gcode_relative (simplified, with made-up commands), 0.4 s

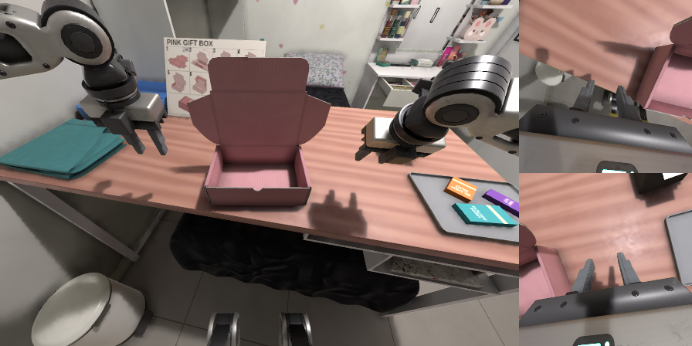R 431 -263 120, 47 -9 -87, -19 -98 0, 42. L 431 243 145, 14 7 -99, -1 -100 -7, 40. Base. Head 0 46. Camera 121 0 385, 70 0 -72, 0 -100 0

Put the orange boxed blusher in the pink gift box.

T1 G91 G1 X-5.5 Y-96.7 Z-4.8 A3.1 B6.9 C-11.9 S53.8
T2 G91 G1 X-1.1 Y13.1 Z5.9 A0.3 B2.3 C0.3 S39.8
